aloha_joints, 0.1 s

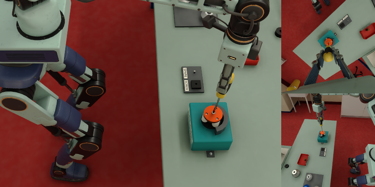R joints 54 48 53 64 -37 85 16, 560 -279 1053, -1 0 -100, 40 92 0, 31. Torso joints 341. Base. Camera 337 -857 1891, 1 54 -84, 100 0 1
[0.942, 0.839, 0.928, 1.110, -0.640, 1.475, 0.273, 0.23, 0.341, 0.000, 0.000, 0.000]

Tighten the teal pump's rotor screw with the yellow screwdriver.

[0.913, 0.803, 0.837, 1.132, -0.573, 1.436, 0.741, 0.17, 0.342, 0.000, 0.000, 0.000]
